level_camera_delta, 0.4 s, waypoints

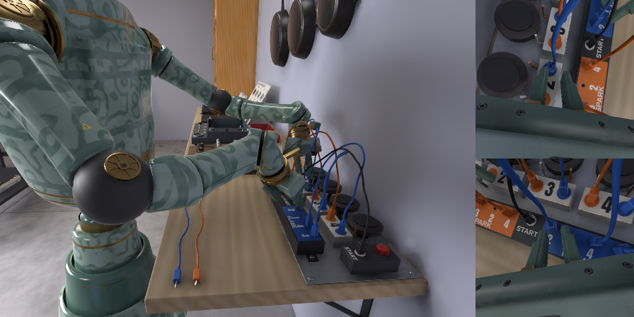R 154 325 582, 50 78 37, 59 1 -81, 21. L 214 321 731, 8 79 -61, -99 1 -11, 21. Base. Camera 1214, 1 34 94, 100 -3 0

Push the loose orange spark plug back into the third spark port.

R461472455499500501500 L419461528520501502500 B500500500
